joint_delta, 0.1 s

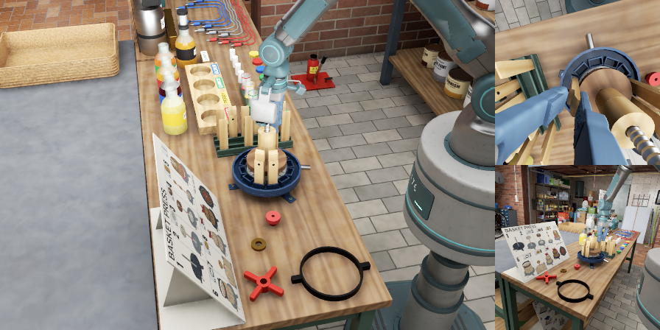R joints 28 41 103 4 36 -7, 522 -248 159, 2 3 -100, 40 92 4, 17. Torso joints 284. Camera 700 940 1034, -7 -76 -65, -100 9 -1

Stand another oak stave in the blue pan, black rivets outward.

R500491502500506501500
